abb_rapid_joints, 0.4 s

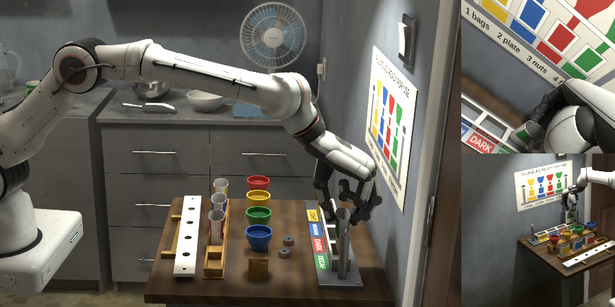R joints 7 37 64 -3 51 -31, 841 -40 129, 0 0 -100, 100 10 0, 26, tips 21 43 176, 33 90 177, 9 89 178, -14 58 86, -30 57 78. Torso joints 375. Base. Camera 754 -1206 694, -12 93 -35, 99 13 1
MoveAbsJ [6.6,36.7,63.6,-3.0,51.0,-30.9], vmax, fine, tool0;
g_MoveTo 25.9;
Set_thumb [20.9,42.6,176.4];
Set_index [33.2,90.3,177.5];
Set_middle [9.3,89.4,178.0];
Set_ring [-13.7,57.9,86.4];
Set_little [-30.4,56.9,78.0];
Set_torso [375.1];
Set_base [0.0,0.0,0.0];

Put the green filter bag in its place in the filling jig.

MoveAbsJ [6.6,37.4,62.2,-3.8,53.1,-32.3], vmax, fine, tool0;
g_MoveTo 21.7;
Set_thumb [20.9,45.6,175.4];
Set_index [33.2,88.7,177.5];
Set_middle [9.2,87.7,177.8];
Set_ring [-13.8,58.1,86.1];
Set_little [-29.7,56.7,78.6];
Set_base [-0.2,-0.1,0.0];
